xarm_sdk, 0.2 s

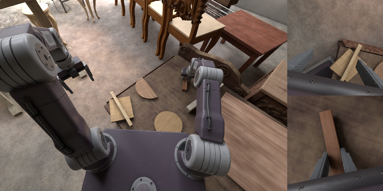R 644 -295 392, 33 -6 -94, -19 -98 0, 29. L 374 350 639, 0 0 -100, 71 -70 0, 110. Camera 10 4 1165, 51 3 -86, 5 -100 0
right.set_servo_cartesian([643.6, -294.8, 392.4, -179.8, -19.9, -11.2])
right.set_gripper_position(225)
left.set_servo_cartesian([373.9, 350.3, 639.0, -179.9, 0.0, 45.2])
left.set_gripper_position(850)

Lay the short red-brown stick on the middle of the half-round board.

right.set_servo_cartesian([642.6, -291.5, 404.3, -179.8, -19.9, -10.4])
right.set_gripper_position(0)
left.set_servo_cartesian([374.0, 350.2, 639.0, -179.9, 0.0, 45.2])
